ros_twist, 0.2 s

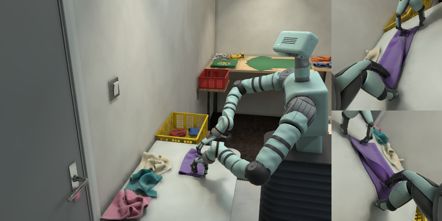R 487 -32 129, 8 4 -100, 91 42 9, 45, tips 13 14 104, 17 72 104, 3 72 104. L 479 170 129, 5 -3 -100, -90 43 -5, 39, tips 13 -14 105, 17 -64 105, 4 -67 105. Base. Camera 214 1523 997, 28 -89 -36, -96 -29 -3

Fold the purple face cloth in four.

right_twist: {linear: {x: -0.010, y: -0.004, z: -0.001}, angular: {x: 0.00, y: 0.00, z: 0.00}}
right_gripper: {position: 0.042}
right_thumb: {thumb_x: 0.000, thumb_y: 0.000, thumb_z: 0.000}
right_index: {index_x: 0.005, index_y: -0.012, index_z: 0.006}
right_middle: {middle_x: 0.000, middle_y: -0.013, middle_z: 0.006}
left_twist: {linear: {x: -0.007, y: 0.000, z: -0.001}, angular: {x: 0.00, y: 0.00, z: 0.00}}
left_gripper: {position: 0.037}
left_thumb: {thumb_x: 0.000, thumb_y: 0.000, thumb_z: 0.000}
left_index: {index_x: 0.000, index_y: 0.000, index_z: 0.000}
left_middle: {middle_x: 0.000, middle_y: 0.000, middle_z: 0.000}
cmd_vel: {linear: {x: 0.000, y: 0.000}, angular: {z: 0.00}}
